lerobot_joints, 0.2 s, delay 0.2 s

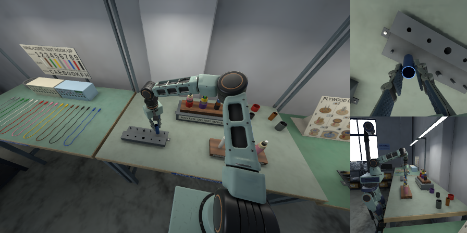R joints 3 68 73 94 -69 73 42, 435 351 945, 0 0 -100, -67 74 0, 26. Torso joints 419. Base. Head 10 48. Camera -2 149 1554, 66 12 -74, 17 -98 0
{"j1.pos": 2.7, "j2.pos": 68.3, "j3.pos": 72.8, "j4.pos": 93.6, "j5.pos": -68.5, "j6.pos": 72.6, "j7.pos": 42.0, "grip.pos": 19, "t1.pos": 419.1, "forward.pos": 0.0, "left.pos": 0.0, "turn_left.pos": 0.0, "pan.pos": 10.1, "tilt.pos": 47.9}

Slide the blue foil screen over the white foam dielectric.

{"j1.pos": 9.5, "j2.pos": 63.3, "j3.pos": 78.5, "j4.pos": 98.0, "j5.pos": -64.4, "j6.pos": 76.0, "j7.pos": 40.2, "grip.pos": 12, "t1.pos": 418.8, "forward.pos": 0.0, "left.pos": 0.0, "turn_left.pos": 0.0, "pan.pos": 10.2, "tilt.pos": 47.8}
